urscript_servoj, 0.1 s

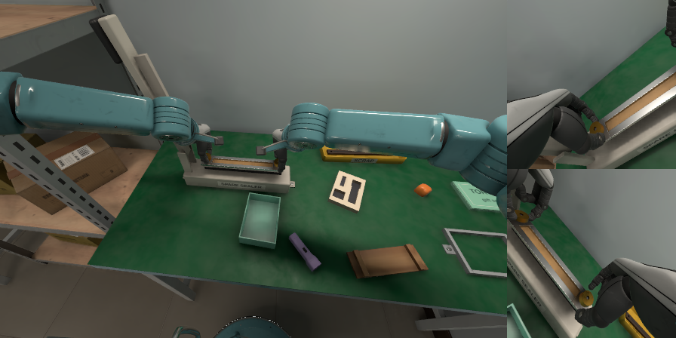R joints 93 25 -94 102 48 -73 76, 549 -49 108, 0 1 -100, 99 14 0, 27, tips 15 18 124, 15 76 126, 6 44 74. L joints 111 37 -118 107 55 -61 88, 561 166 108, 0 0 -100, -100 -6 0, 9, tips 17 -29 124, 21 -63 125, 6 -44 72. Torso joints 281. Base. Camera 157 4 514, 66 3 -75, 5 -100 0
servoj([1.6282, 0.4396, -1.6440, 1.7724, 0.8420, -1.2714, 1.3287]) # right
rq_move(184) # right
set_thumb([0.015, 0.018, 0.124]) # right
set_index([0.015, 0.076, 0.126]) # right
set_middle([0.006, 0.044, 0.074]) # right
servoj([1.9450, 0.6440, -2.0537, 1.8620, 0.9522, -1.0602, 1.5358]) # left
rq_move(231) # left
set_thumb([0.017, -0.029, 0.124]) # left
set_index([0.021, -0.063, 0.125]) # left
set_middle([0.006, -0.044, 0.072]) # left
set_torso([0.281])
set_base([0.000, 0.000, 0.0000])

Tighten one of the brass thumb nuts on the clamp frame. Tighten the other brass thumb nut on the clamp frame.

servoj([1.6294, 0.4380, -1.6438, 1.7732, 0.8422, -1.2739, 1.3299]) # right
set_thumb([0.015, 0.017, 0.124]) # right
set_index([0.015, 0.075, 0.126]) # right
servoj([1.9670, 0.6628, -2.0838, 1.8644, 0.9630, -0.9800, 1.4546]) # left
rq_move(255) # left
set_thumb([0.019, -0.060, 0.111]) # left
set_index([0.021, -0.030, 0.109]) # left
set_middle([0.006, -0.044, 0.069]) # left
set_base([0.000, 0.000, 0.0002])
